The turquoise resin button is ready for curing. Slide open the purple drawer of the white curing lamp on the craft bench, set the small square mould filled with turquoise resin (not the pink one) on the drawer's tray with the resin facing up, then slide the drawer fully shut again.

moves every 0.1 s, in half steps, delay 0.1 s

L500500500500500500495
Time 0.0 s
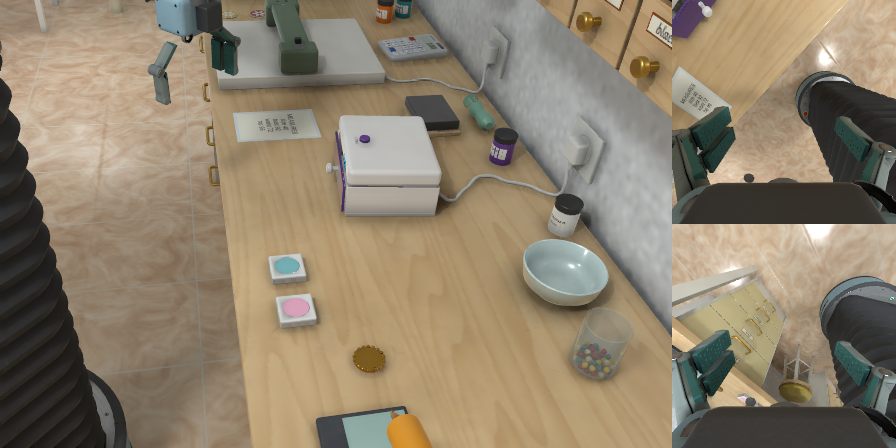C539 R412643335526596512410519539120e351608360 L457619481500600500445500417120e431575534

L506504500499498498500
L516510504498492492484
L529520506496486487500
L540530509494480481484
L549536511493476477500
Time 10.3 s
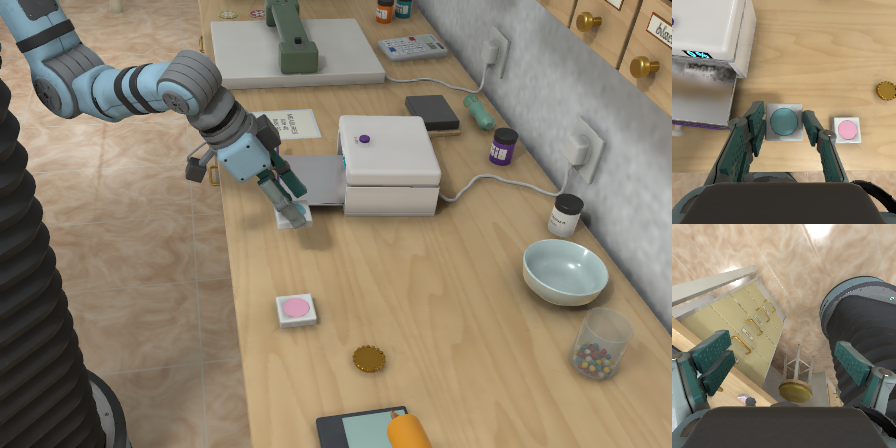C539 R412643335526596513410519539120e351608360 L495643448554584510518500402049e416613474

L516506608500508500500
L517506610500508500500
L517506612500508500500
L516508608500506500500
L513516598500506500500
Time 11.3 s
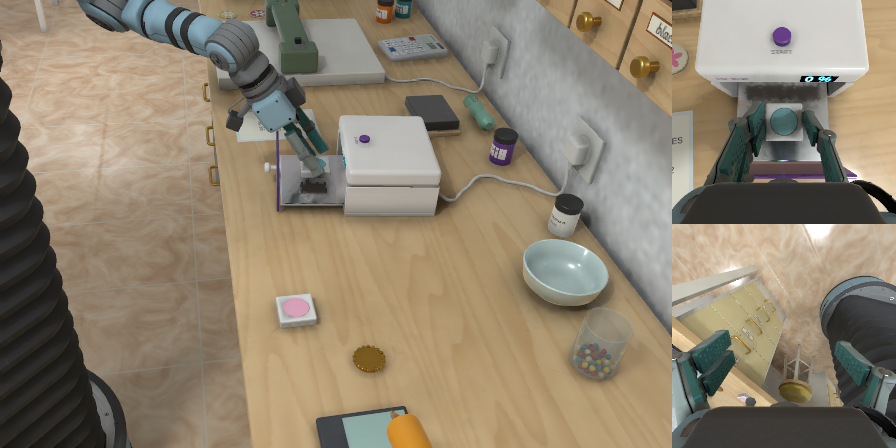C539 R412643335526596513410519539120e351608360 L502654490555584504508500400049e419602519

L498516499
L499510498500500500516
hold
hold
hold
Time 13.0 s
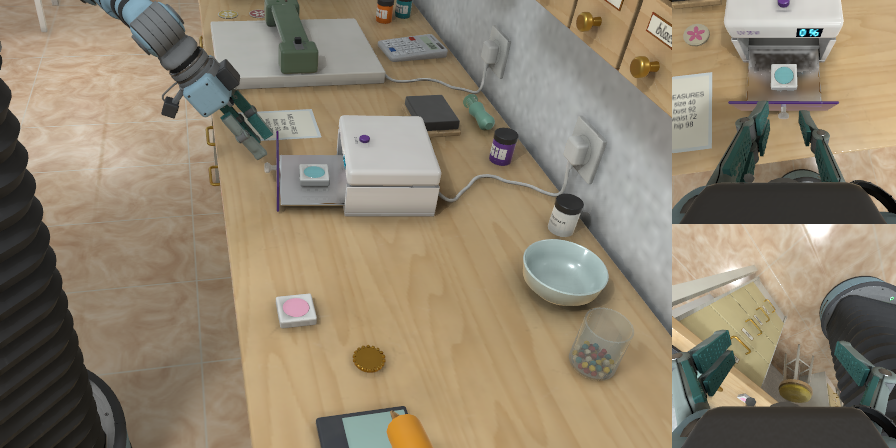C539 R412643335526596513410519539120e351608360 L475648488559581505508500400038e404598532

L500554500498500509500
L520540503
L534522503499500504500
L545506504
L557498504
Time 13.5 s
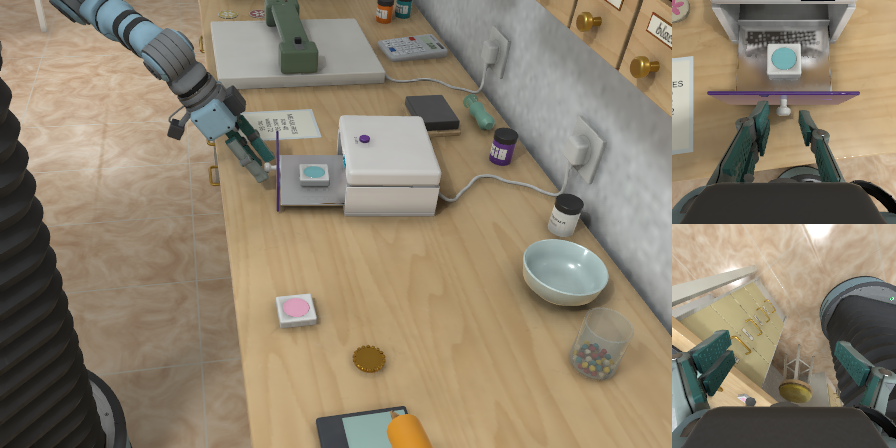C539 R412643335526596512410519539120e351608360 L480657488555583504508500400038e403602527

L568498505
L573498506
L573496506
L562496505
L549496503
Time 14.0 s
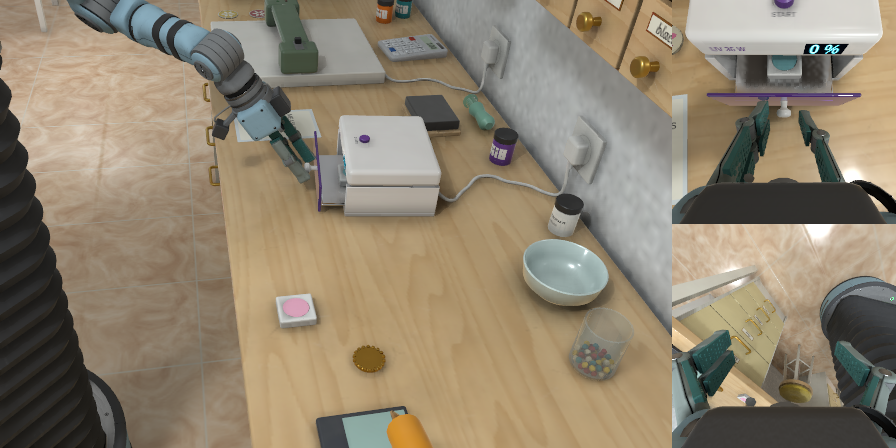C539 R412643335526596512410519539120e351608360 L499657490554584504508500400038e416603519

L534496503
L521498502
L515498502
L511498501
L506498500
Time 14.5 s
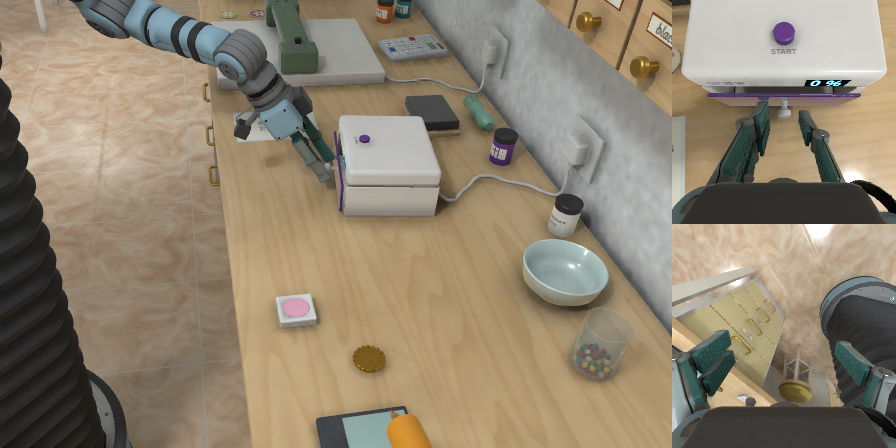C539 R412643335526596513410519539120e351608360 L505657490555583504508500400038e420603516

hold
L502500499
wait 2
L485490500
L466478497500500500531
L445464495501502498500
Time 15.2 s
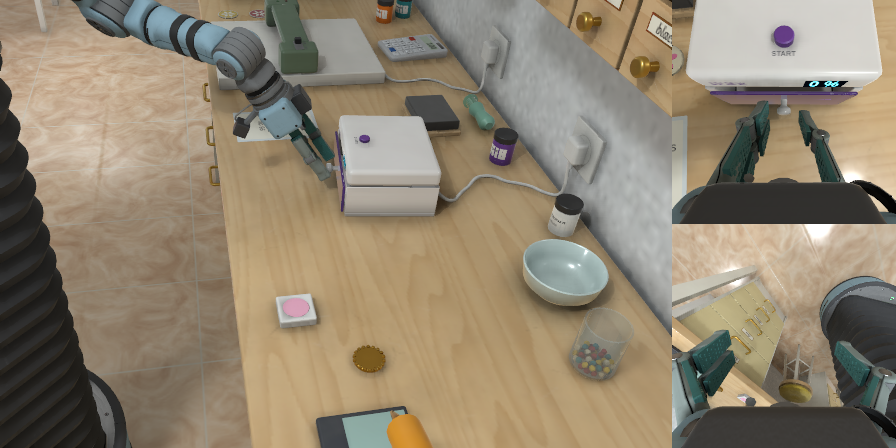C539 R412643335525596513410519539120e351608360 L502654490555583504508500400041e418602518

L430452495501502496540
L426446496501500496540
L432450495501500496540
L451464495501500498526
L470478498
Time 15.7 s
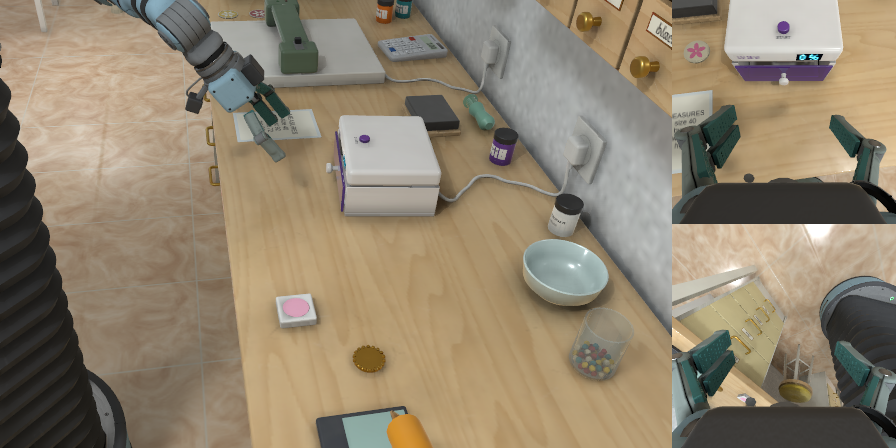C539 R412643335526596513410519539120e351608360 L485642489560580505507500400120e412594532

L487492499500500500500
L496498499
L498500501
hold
hold
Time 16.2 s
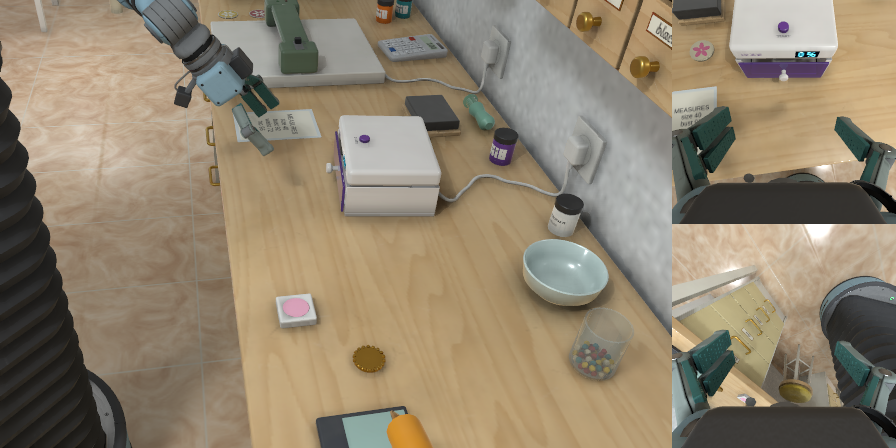C539 R412643335526596513410519539120e351608360 L483640489560580505507500400120e412593534

hold
hold
hold
hold
hold
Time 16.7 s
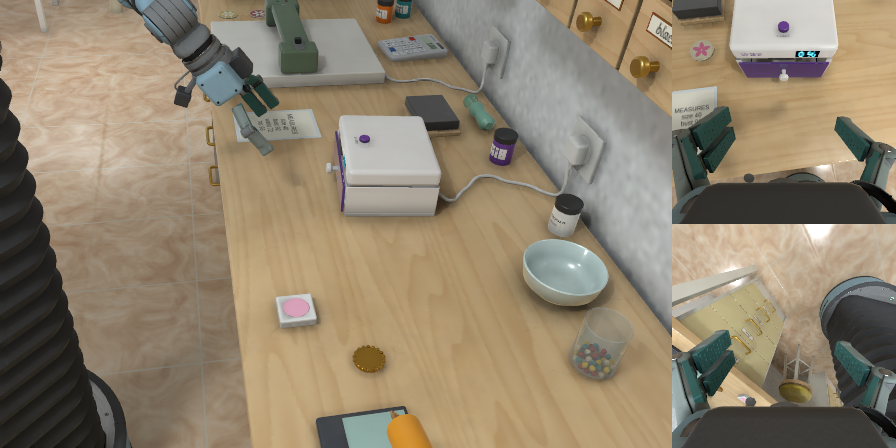C539 R412643335526596513410519539120e351608360 L483640489560580505507500400120e412593534

hold
hold
hold
hold
hold
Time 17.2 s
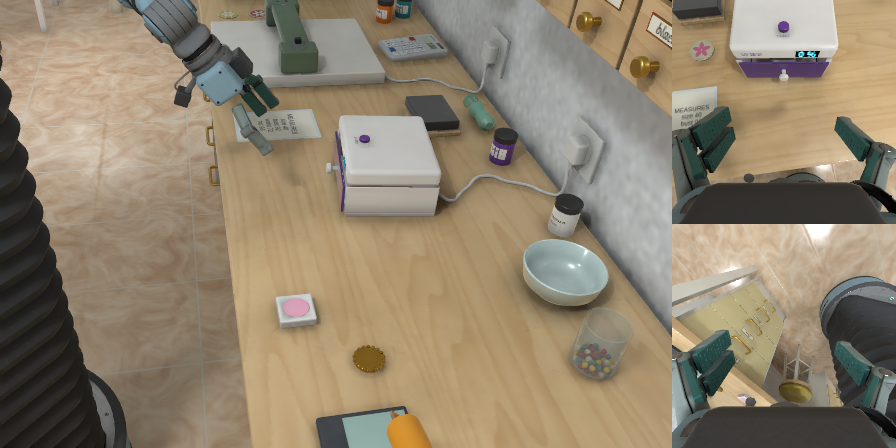C539 R412643335526596513410519539120e351608360 L483640489560580505507500400120e412593534

done
